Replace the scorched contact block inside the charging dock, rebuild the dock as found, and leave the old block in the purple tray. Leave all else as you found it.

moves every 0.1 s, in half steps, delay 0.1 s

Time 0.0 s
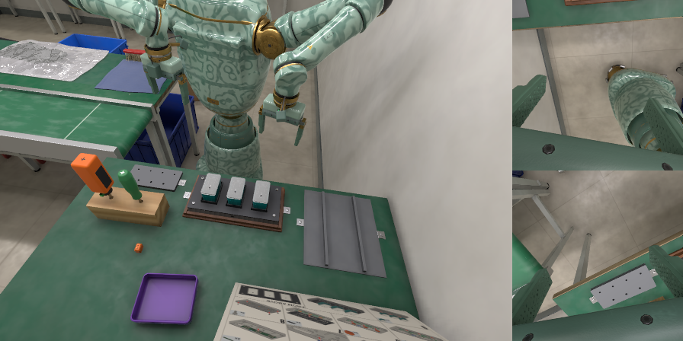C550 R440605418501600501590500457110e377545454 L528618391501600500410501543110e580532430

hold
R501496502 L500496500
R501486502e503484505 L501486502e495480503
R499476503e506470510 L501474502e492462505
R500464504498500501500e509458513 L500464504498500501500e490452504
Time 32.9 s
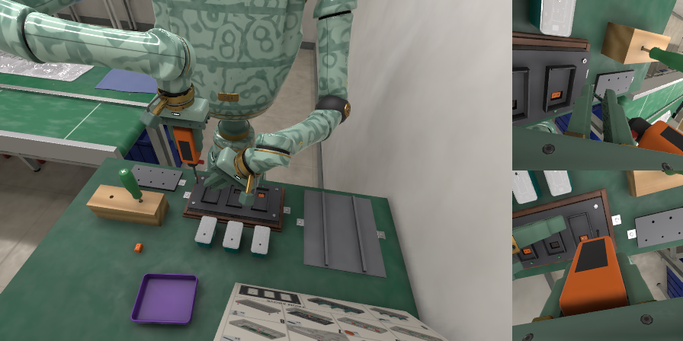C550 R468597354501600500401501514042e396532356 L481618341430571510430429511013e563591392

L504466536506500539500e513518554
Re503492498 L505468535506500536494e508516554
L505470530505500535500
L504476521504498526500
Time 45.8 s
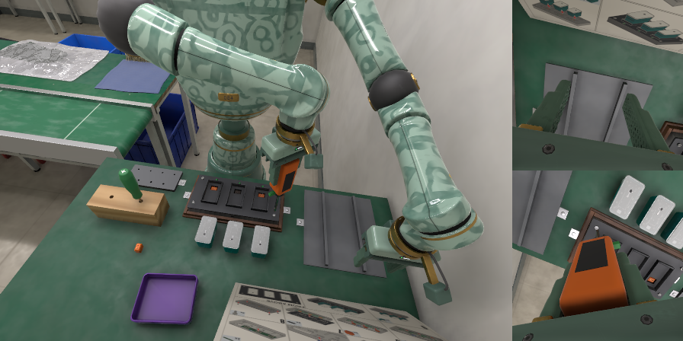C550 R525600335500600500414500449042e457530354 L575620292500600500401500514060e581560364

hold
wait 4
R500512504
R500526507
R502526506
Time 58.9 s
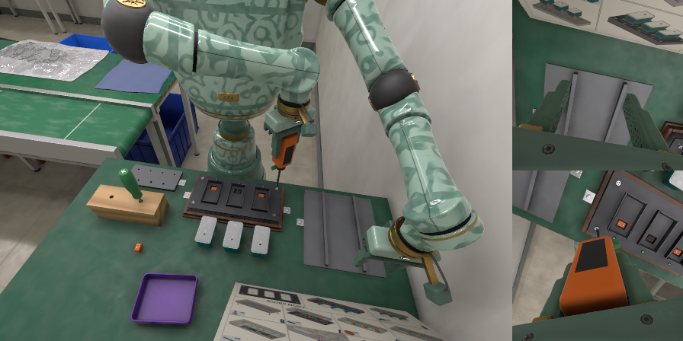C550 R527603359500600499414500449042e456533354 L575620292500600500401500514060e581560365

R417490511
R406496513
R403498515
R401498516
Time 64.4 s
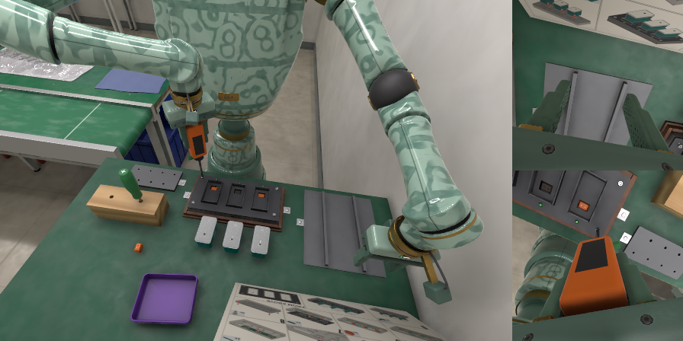C550 R468606367500600499414499449042e401530354 L575620292500600500401500514060e581560365

hold
hold
hold
hold
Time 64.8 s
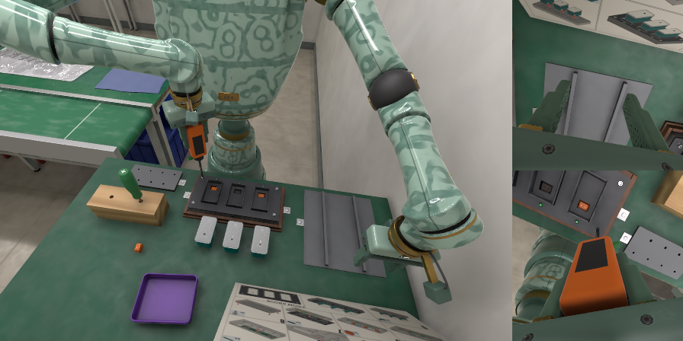C550 R468606367500600499414499449042e401530354 L575620292500600500401500514060e581560365

hold
hold
hold
hold
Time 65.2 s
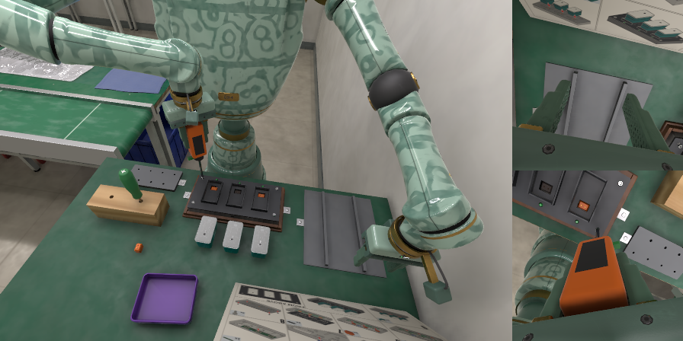C550 R468606367500600499414499449042e401530354 L575620292500600500401500514060e581560365

hold
hold
hold
hold
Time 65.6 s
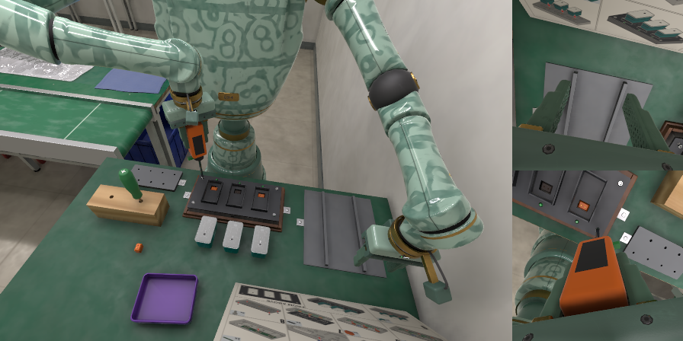C550 R468606367500600499414499449042e401530354 L575620292500600500401500514060e581560365

hold
hold
R497494499 L483502511
R497472499 L464504525
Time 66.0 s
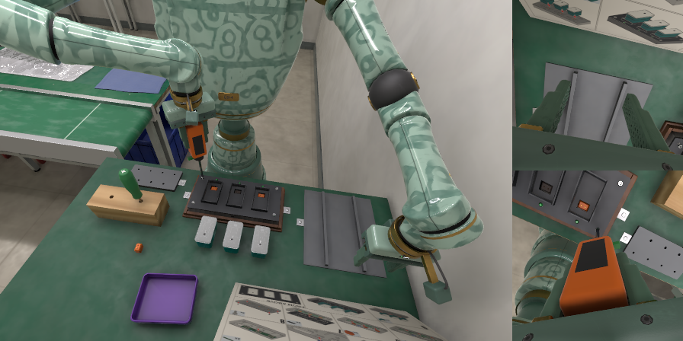C550 R468606367500600499414499449042e401530354 L575620292500600500401500514060e581560365

R498452501 L443504541
R494448502 L429506552
R479462497500494500500 L422508559
R461478491500486500500 L420508561500500500503e501536531
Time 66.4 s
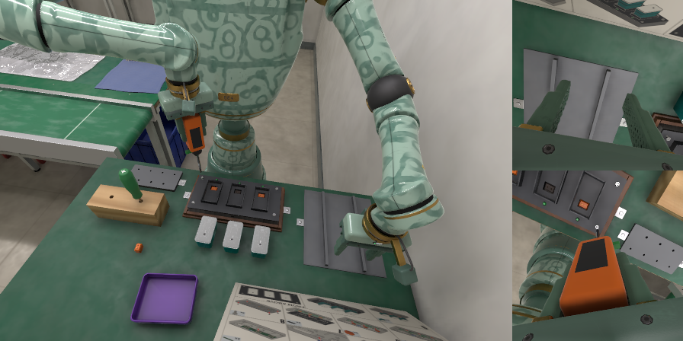C550 R468598367500600499414499449042e399525354 L564621300500600500401500515060e583566370

R442488487500478500500 L416508561
R428492487501470502500 L416508561
R417496484501466502500 L417508563
R414498484500464500500 L417510563
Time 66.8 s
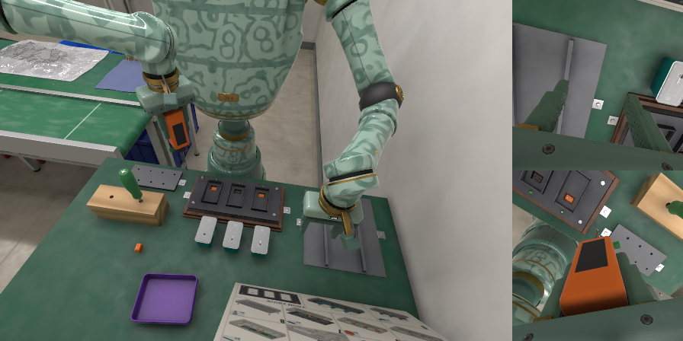C550 R456595364500600499423500436042e387520360 L546623313501600499401501515063e583573376

R413498482498464501500 L416510561
R412498480499464503500 L416508561501500502500
R415498478501466502500 L420508561
R419498473501466502500 L417508560501500502503
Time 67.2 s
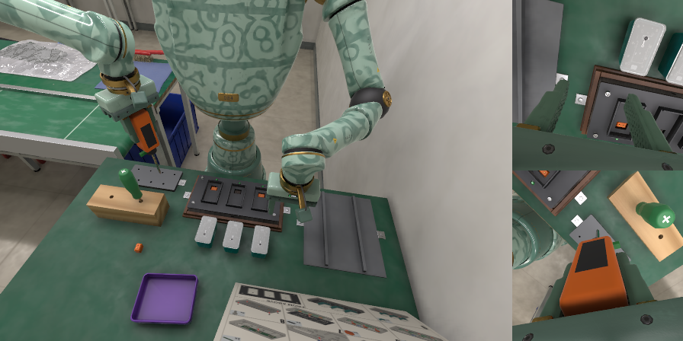C550 R437595360501600499443500418042e370516374 L528625327501600499401501515063e579577378

R422498464499466503500 L419508559
R428498454499464503500 L420508561e453524509
R437498443499466503500 L423508558
R447498439499468503500 L427506553
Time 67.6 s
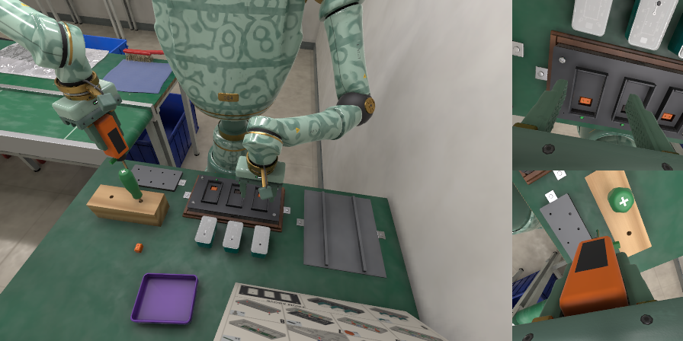C550 R420595353501600500467500406042e362514386 L511627340500600499401500514066e570582379

R458498449501474502500 L444506543
R472496463500482500500e498506501 L463504528
R485496481498490501500e498510501 L481500515
hold
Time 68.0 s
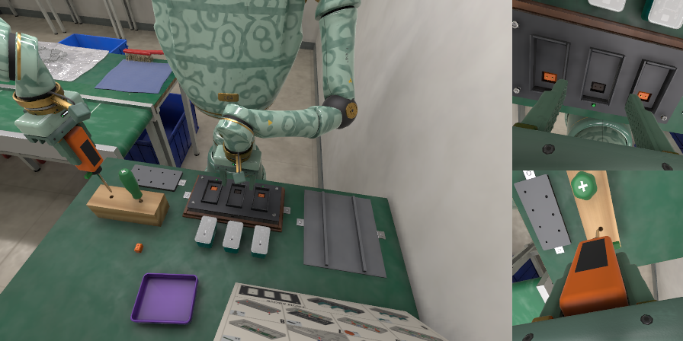C550 R411595342501600500486500401042e361514387 L498629349500600500401500514066e562585380

hold
hold
hold
R500498500
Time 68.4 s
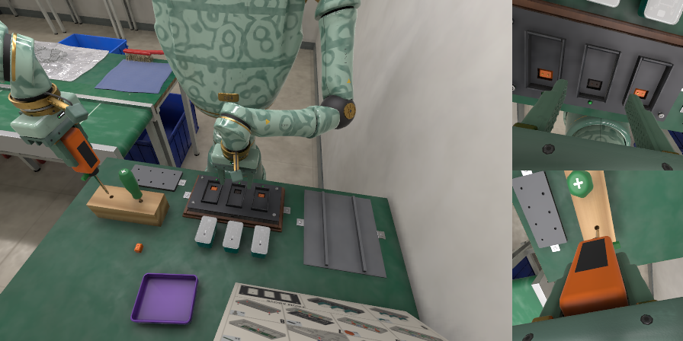C550 R410595341500600499487499401042e361515387 L497629349500600500401500515066e562585380

hold
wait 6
R501508502 L502518499
R502520503 L501536497
R500522504 L500548500
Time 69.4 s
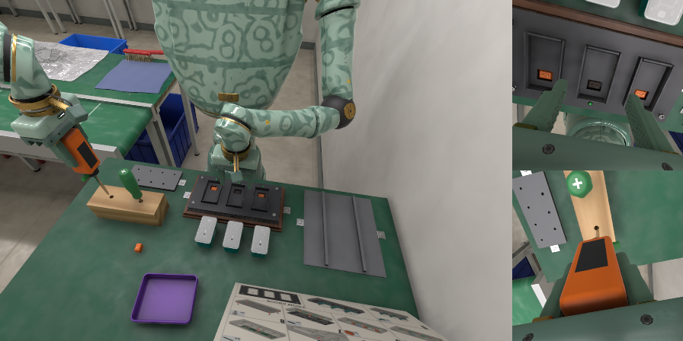C550 R410596341500600499487499401042e361515387 L498630349500600500401500515066e562585381

R499518503 L501552502
R501518502 L501546502
R500518500 L501532502
R500516500 L501516502
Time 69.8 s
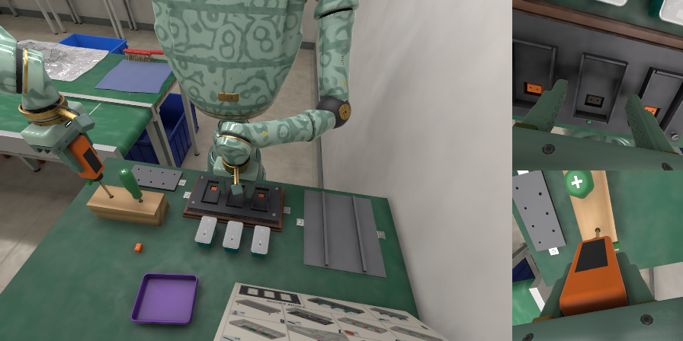C550 R411601342500600499487499401042e362517386 L497641349500600500401500514066e560588384

R501518502
R501522502 L500500500
R501526502
R500528500
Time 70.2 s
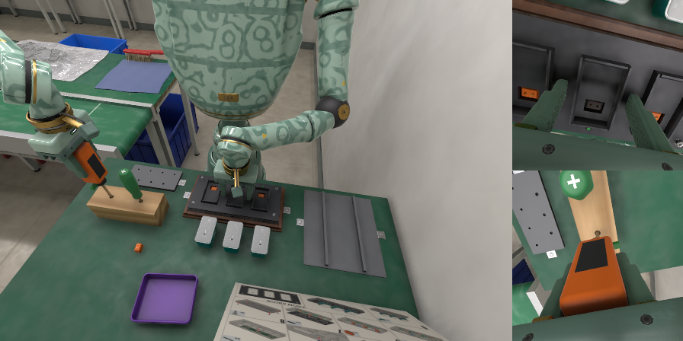C550 R411606341500600499487499401042e362519385 L498643349500600500401500514066e560588385

R501528502
R501526502
R501524502
R501514502
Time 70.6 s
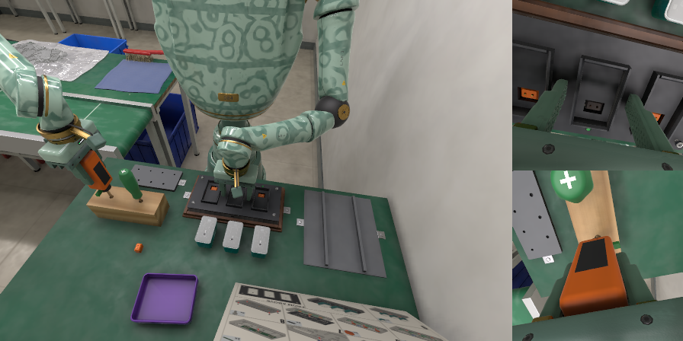C550 R411613341500600499487499401042e363522383 L497643349500600500401500514066e560588385

hold
hold
L501500502500500500460
L501500502500500500460
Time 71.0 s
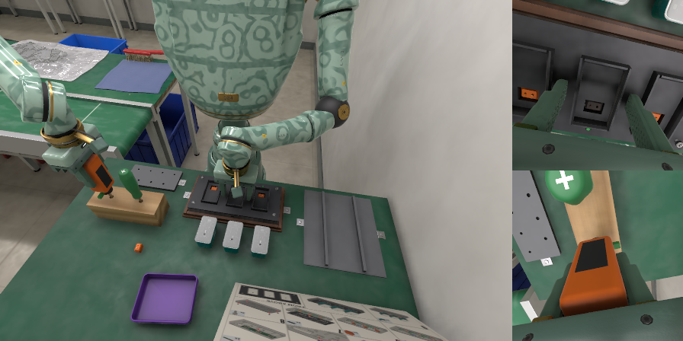C550 R411615341500600499487499401042e364523382 L498643349500600500401500514066e560588385

L501498502500500500460
L500498500500500500490
L500498500500500500490
L500498500500500500490
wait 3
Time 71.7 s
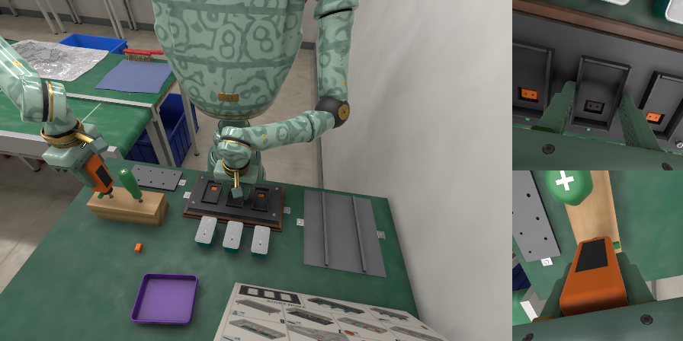C550 R411615341500600499487499401042e364523383 L498643349500600500401500514048e560588385

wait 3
L501498502
hold
hold
L501492502
L501486502
L500484500
L500486500
hold
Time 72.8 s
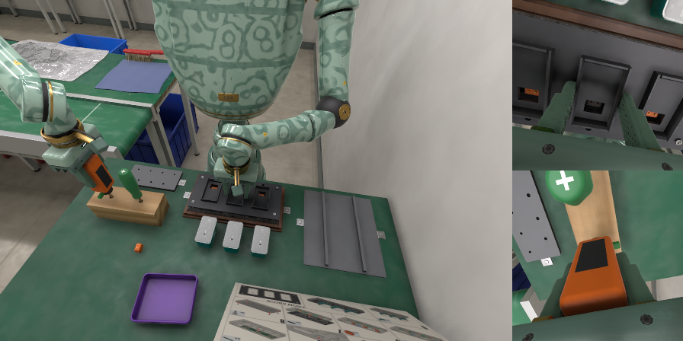C550 R411615341500600499487499401042e364523383 L498641349500600500401500514048e560588384

L501496502
hold
hold
R498498501500500500533
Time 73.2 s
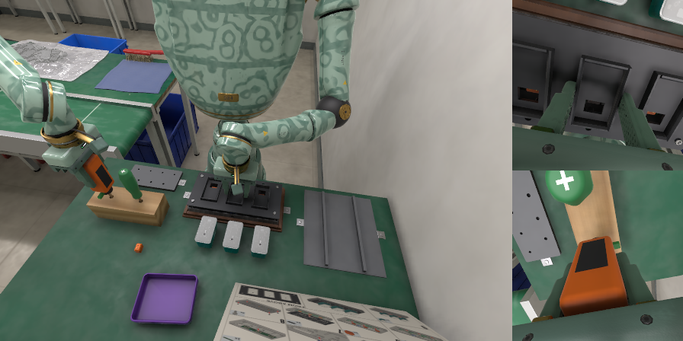C550 R411615341500600499487499401042e364523383 L498640349500600500401500515048e561588384

hold
R501498502
R501500502
L500494500
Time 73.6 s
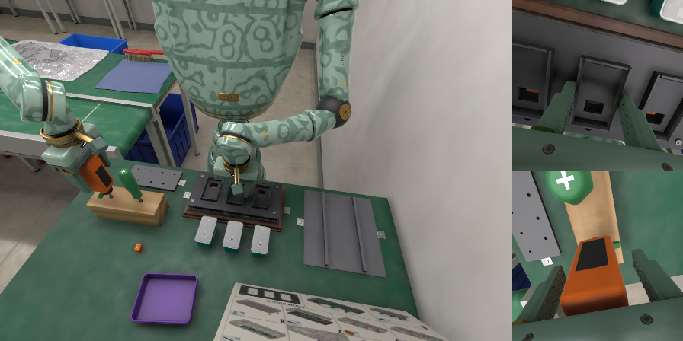C550 R411615341500600499487499401075e364523383 L498640349500600500401500514048e561588384

L500478500
L504460500
L523458495
R500496500 L545468488
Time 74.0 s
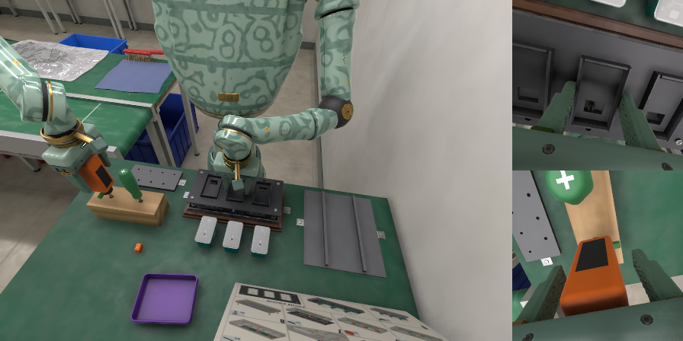C550 R410615341500600499487499401075e364523383 L498634349500600500401500515048e561587383

R500476500 L574484481
R502452499 L596496476e570488517
R503426501 L607502474e573486525
R501412502 L607504474
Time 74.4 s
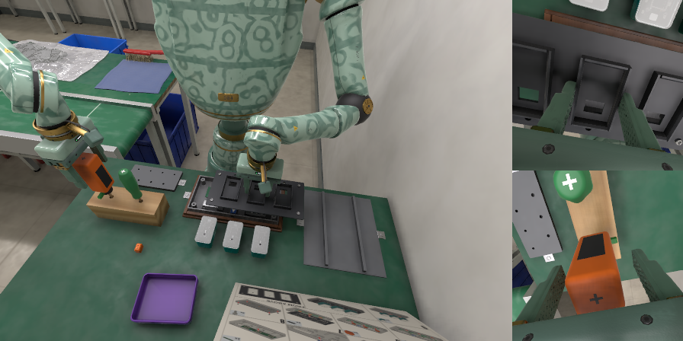C550 R411608341500600499487499401075e363521384 L516632344500600500401500515048e573584384

R498416501 L607506474
R500434500 L606506473
R503460501 L608506472
R510482501503498501500 L609506473
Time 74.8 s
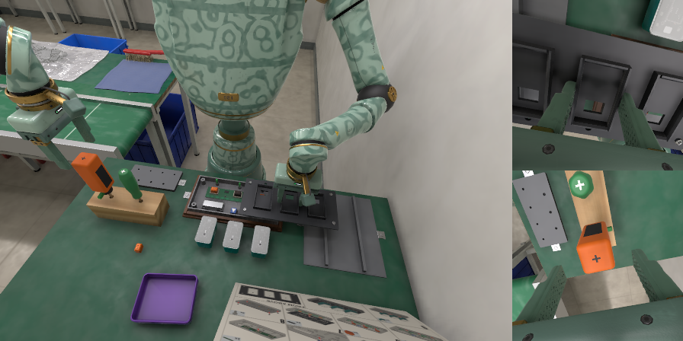C550 R411592341500600499487499401075e360514388 L539633338500600500401500515048e588579389

R528496506503490501500e513488480 L607506474
R546504509500482500500e522490467 L607506474
R556510509500474500500 L605504475e531480518
R559514510500468500500 L596504476499500498500
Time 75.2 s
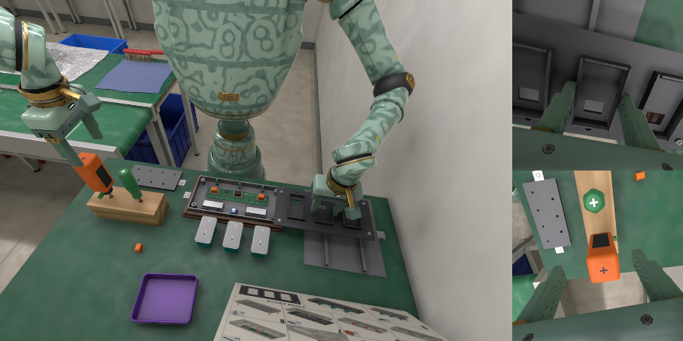C550 R418591342500600500497500400075e363512385 L562634332500600500401500515048e599573393

R564522511500464500500 L576504482
R571526514500464500500 L552500488
R573530515499464498500 L527498494
R573532515501464497494
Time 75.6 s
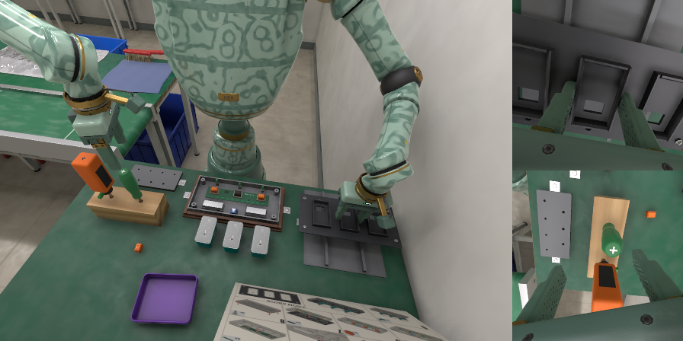C550 R432597345499600500523500403075e371513374 L577635329500600500401500515048e603570395

R572534513501462497500 L500498500
R570534512500464500491
R570536512500464500500e565518454
R570540512499462498495e566516458
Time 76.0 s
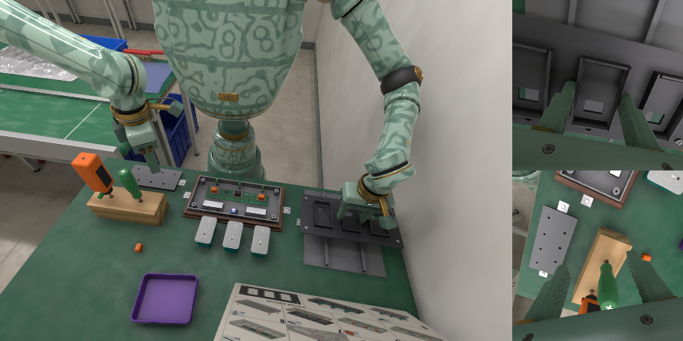C550 R448604348499600500549500413064e383517363 L577635328500600500401500515048e603570395

R571540514499462498500e571524462
R570538512499464498496
R570540512500464500500
R570540512500464500495
